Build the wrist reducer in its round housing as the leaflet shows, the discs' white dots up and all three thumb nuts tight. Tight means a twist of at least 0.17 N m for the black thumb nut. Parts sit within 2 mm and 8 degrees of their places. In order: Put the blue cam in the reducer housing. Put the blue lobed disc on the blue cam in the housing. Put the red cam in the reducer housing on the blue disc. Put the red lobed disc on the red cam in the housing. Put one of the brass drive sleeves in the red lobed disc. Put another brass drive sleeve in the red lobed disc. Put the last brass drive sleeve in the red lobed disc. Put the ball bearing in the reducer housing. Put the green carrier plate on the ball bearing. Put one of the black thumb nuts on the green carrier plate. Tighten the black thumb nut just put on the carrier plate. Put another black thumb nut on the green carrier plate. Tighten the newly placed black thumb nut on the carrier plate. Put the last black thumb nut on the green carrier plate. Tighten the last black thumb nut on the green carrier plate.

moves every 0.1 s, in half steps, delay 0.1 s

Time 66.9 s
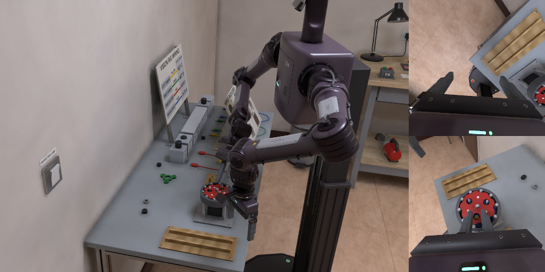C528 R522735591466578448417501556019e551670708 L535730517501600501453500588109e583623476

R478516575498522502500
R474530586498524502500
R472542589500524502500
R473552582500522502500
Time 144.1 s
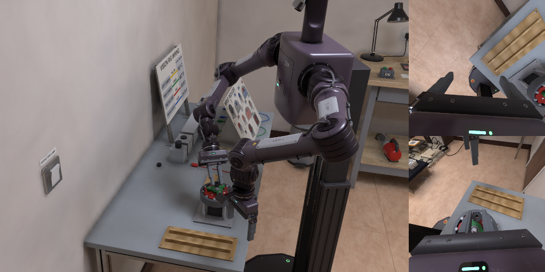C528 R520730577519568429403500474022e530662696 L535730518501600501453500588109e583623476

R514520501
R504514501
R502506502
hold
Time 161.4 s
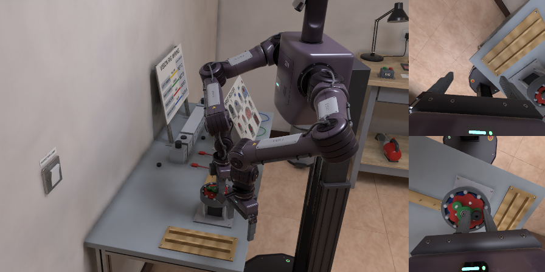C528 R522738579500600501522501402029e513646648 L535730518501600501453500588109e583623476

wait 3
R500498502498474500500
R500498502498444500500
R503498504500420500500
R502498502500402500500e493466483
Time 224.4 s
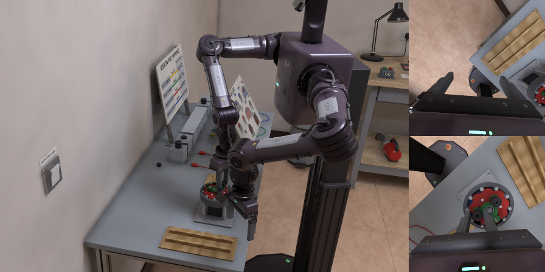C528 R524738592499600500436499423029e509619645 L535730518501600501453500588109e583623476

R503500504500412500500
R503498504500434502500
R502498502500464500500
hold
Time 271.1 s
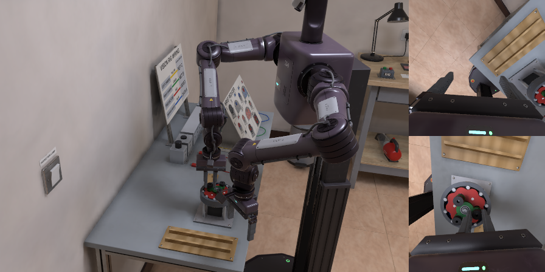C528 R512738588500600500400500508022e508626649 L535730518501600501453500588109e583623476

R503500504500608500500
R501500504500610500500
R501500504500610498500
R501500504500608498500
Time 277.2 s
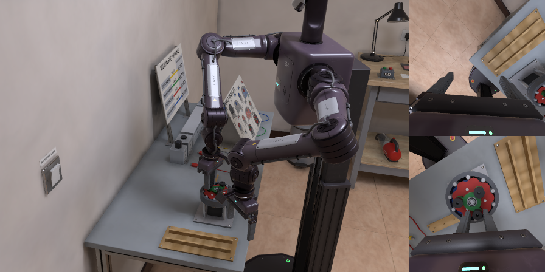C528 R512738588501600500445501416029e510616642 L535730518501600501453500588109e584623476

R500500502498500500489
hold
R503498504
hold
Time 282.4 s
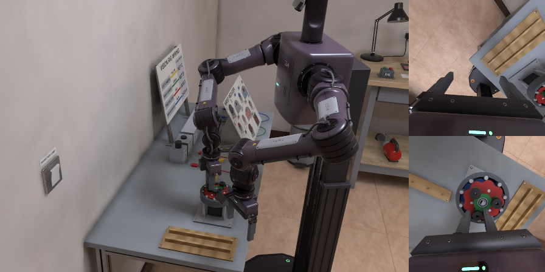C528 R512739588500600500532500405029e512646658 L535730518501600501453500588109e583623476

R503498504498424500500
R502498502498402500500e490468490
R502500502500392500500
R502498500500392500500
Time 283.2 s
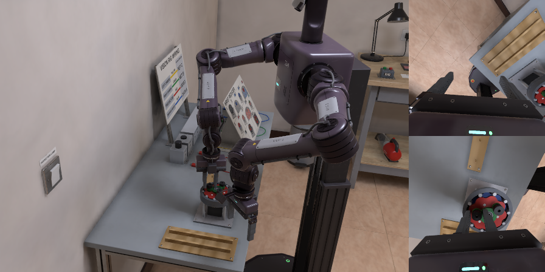C528 R512739588501600500598500522029e509635654 L535730518501600501453500588109e583623476

R502500502500392500500
R502498502500392502500e499462474
R502498502498392502500
R502498502498392500500
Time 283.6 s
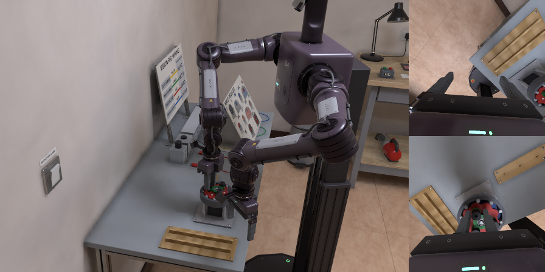C528 R512739588500600500541500591029e508625648 L535730518501600501453500588109e584623476

R501498504500392500500e504460469
R501498504500392500500
R500498502500392500500e505482481
R502498502498392500500e501496496
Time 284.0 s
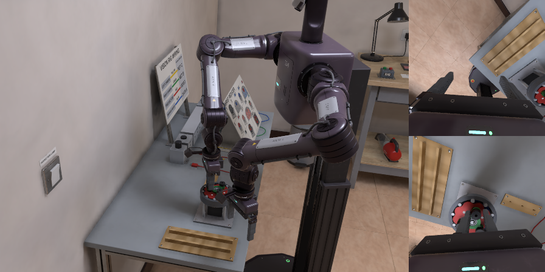C528 R512739588500600500470500595029e509618643 L535730518501600501453500588109e583623476

R502498502498392500500e501498496
R501498504500392500500e500498498
R502500502500392500500e500504498
R502500502498390500500e500504500
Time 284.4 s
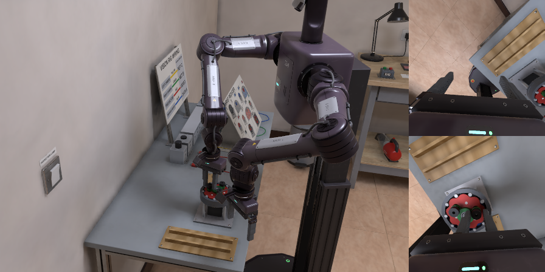C528 R512739588501600500409500542029e509617643 L535730518501600501453500588109e583623476

R502498502498392500500e498502502
R501498504500392502500e500500498
R500498502500392500500e501504496
R502498502500396500500e500508500
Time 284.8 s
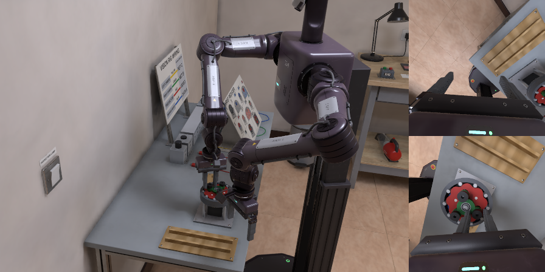C528 R512739588500600500408500461029e509618643 L535730518501600501453500588109e583623476

R502498502498414500500
R502500502498438500500
R502500502500468500500
hold
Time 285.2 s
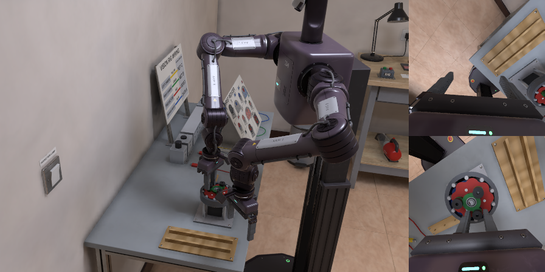C528 R512739588500600500444500417029e510616642 L535730518501600501453500588109e583623476

hold
R501498504500500500471
hold
hold
hold
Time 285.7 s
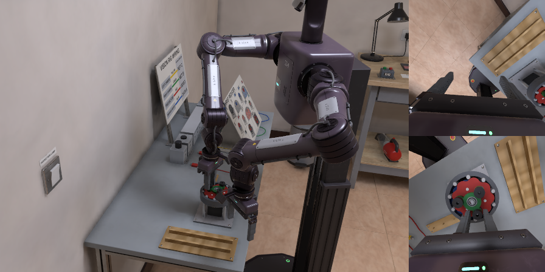C528 R512739588501600500445500416028e510616642 L535730518501600501453500588109e583623476

hold
hold
hold
hold
R505498503500524500500
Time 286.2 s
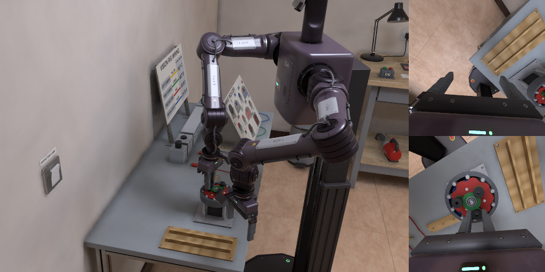C528 R512739588500600500445500417022e510616642 L535730518501600501453500588109e583623476

R505500503500550500500
R505500503500578500500
R505500503500600500500
R505500503500608500500
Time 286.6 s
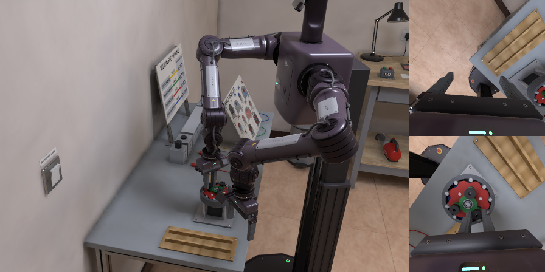C528 R512739588500600500409500458022e509622646 L535730518501600501453500588109e583623476

R503500504500608498500
R502500502500610498500
R502500502500610500500
R502500502500610500500
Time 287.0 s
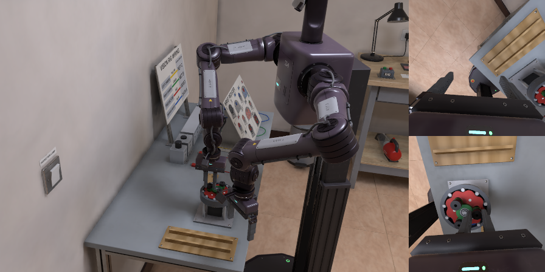C528 R512739588500600500404500529022e508628650 L535730518501600501453500588109e583623476

R500500502500610500500
R501500504500608500500
R501500504500608498500
R501500504500608498500e506528509
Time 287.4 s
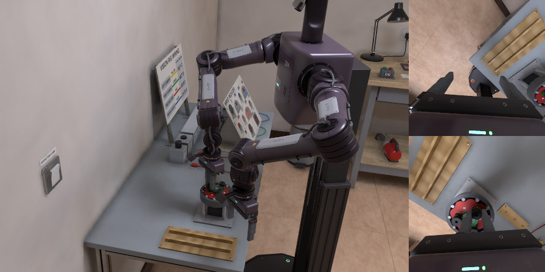C528 R512739588500600500457500590022e509637654 L535730518501600501453500588109e583623476

R499500504500608500500
R499500504500610500500
R499500506500610500500e504514501
R499500506500608500500e502502498
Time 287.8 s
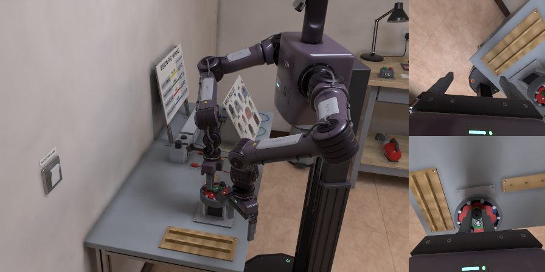C528 R512739588500600499537500593022e511643657 L535730517501600501453500588109e583623476

R499500506502604500500e499496496
R499500506502586500500
R501500508502562500500e501502496
R501500508502534500500e499494494
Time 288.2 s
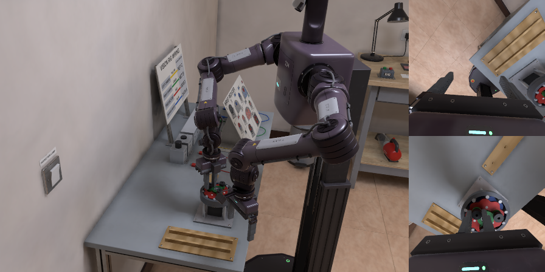C528 R512739587500600499589500546022e511644657 L535730517501600501453500588109e583623476

hold
hold
R501500508502500500500
hold
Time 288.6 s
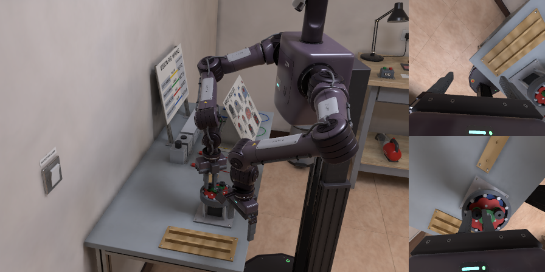C528 R512739587500600499593500537022e511643657 L535730517501600501453500588109e583623476

R501500508502502500500
R501500508502520500500
R501500508502538500500e499498496
R501500508502546500500e497490494
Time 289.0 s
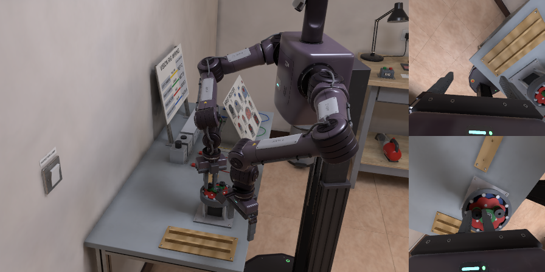C528 R512739587500600499598500522022e511644657 L535730517501600501453500588109e583623476

R501500508502548500500e499498496
R501500508502548500500e502506502
R501498508502548500500e502502498
R501498508502548500500e499492494
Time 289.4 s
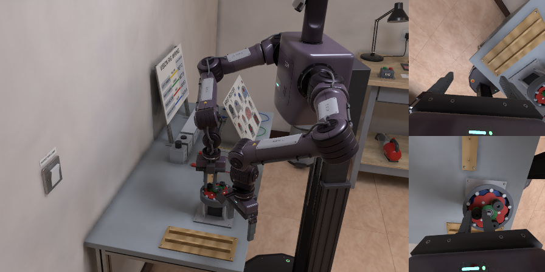C528 R512739587500600499599500485022e511644657 L535730517501600501453500588109e583623476

R503498507502548500500e499498496
R503498506500548500500e502506498
R503498506500548500500e499498496
R503498506500548500500e499492492
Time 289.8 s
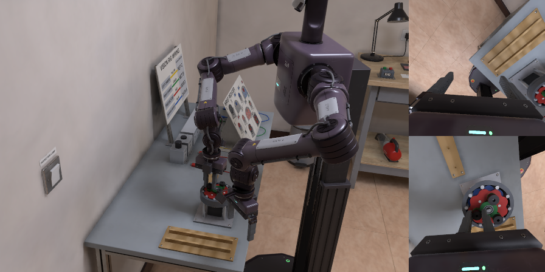C528 R512739588500600499589500454022e511644657 L535730518501600501453500588109e583623476

R501498506500550498500
R501498504500550498500
R501498504502550500500
R501498504502550500500
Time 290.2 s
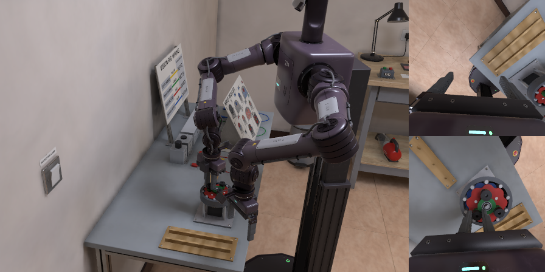C528 R512739588500600500563500422022e512645658 L535730518501600501453500588109e583623476

R501498504500546500500
R499498504500530500500
hold
hold
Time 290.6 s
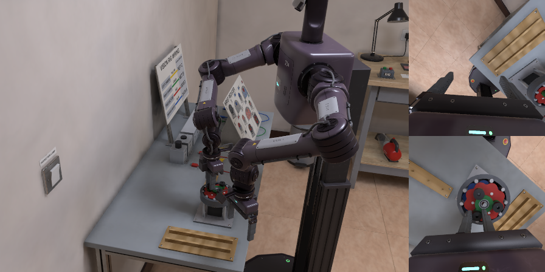C528 R512739588501600500545499411022e512647658 L535730518501600501453500588109e583623476

R500498502500500500500
hold
hold
hold
R502498502
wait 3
R502498502500500500510
R502498502500500500508
hold
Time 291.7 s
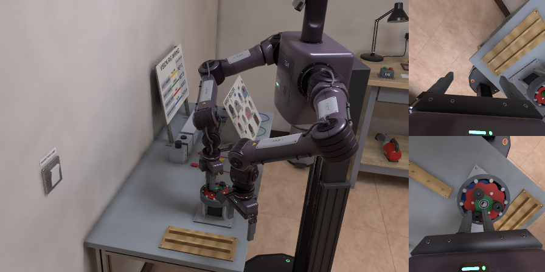C528 R512739588501600500544500410022e512647658 L535730518501600501453500588109e583623476

hold
hold
hold
hold
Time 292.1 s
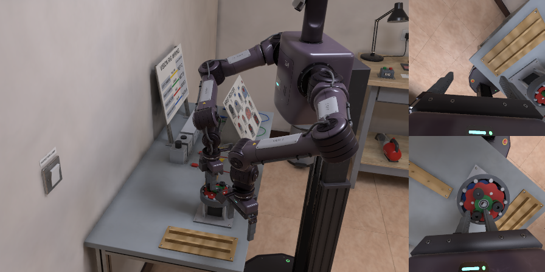C528 R513739588501600500544500410030e512647658 L535730518501600501453500588109e583623476

hold
R501494504
R499484504498500502500e494482499
R497470507e488466500
R500458510500502500525e484452503
R499448527500500500500e483440515
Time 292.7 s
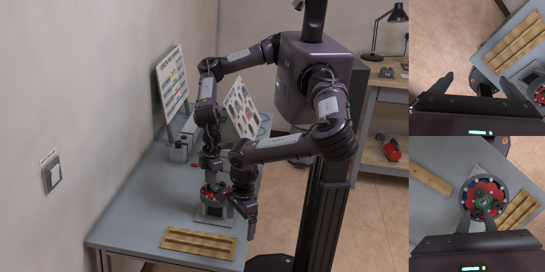C528 R512734588500600500544500410030e510641659 L535730518501600501453500588109e583623476

R496442543e485436537
R494444564500500500500e490434553
R492450579e498444565
R490458589e507458582
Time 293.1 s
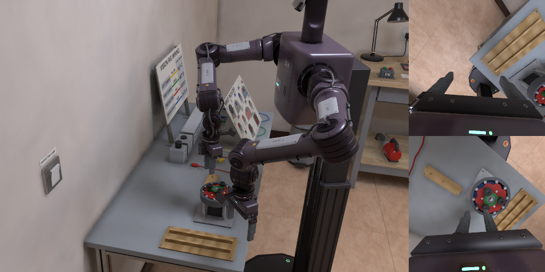C528 R511722599500600500544500410030e508627671 L535730518501600501453500588109e583622476

R491466591e513458581
R492474587e516458572
R493480581e523468567 Le494498501
R494492566
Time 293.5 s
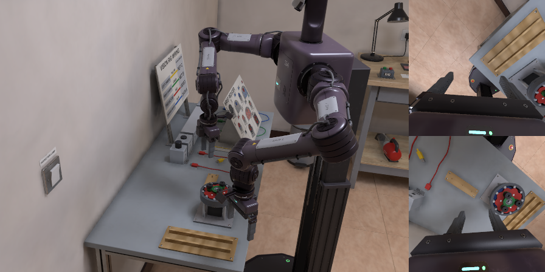C528 R508716616500600499544500410055e511620685 L535730518501600501453500588109e583622476

R496502552
R496504531
R499508514
R501506506
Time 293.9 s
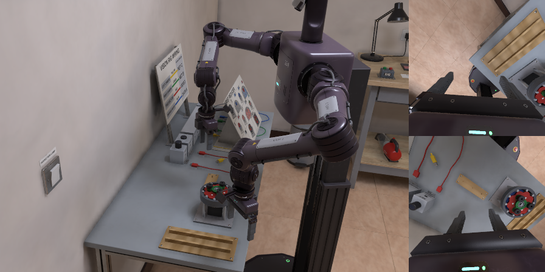C528 R507715627500600499544499410055e515618695 L535730518501600501453500588109e583622476

hold
hold
hold
hold
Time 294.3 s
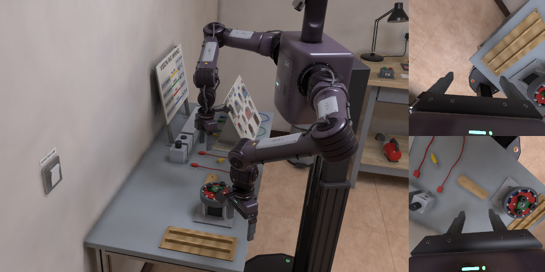C528 R507716628500600500544500410055e515618695 L535730518501600501453500588109e583622476

hold
hold
hold
hold
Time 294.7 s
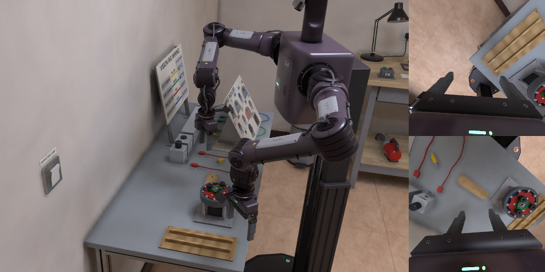C528 R507716628500600500544500410055e515618695 L535730518501600501453500588109e583622476

hold
hold
hold
hold
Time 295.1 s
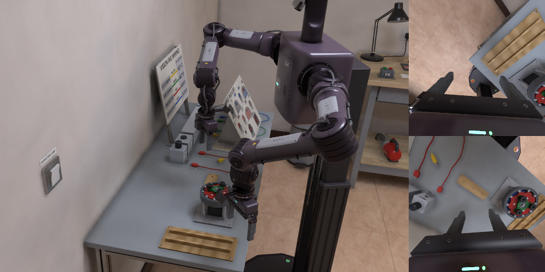C528 R507716628500600500544500410055e515618695 L535730518501600501453500588109e583622476

done
